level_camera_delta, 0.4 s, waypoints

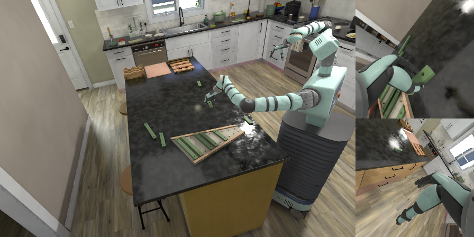R 681 634 1459, 0 100 0, -57 0 82, 81, tips 13 -10 103, 18 89 104, 3 90 105. L 142 838 1235, -1 100 1, 99 1 15, 22, tips 13 -22 104, 18 -56 105, 4 -57 105. Base. Camera 976, -7 61 79, 99 12 0

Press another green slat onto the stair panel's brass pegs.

R499500498500500500500 L499500498500500500485t501489497i500507498m500503499 B405528531
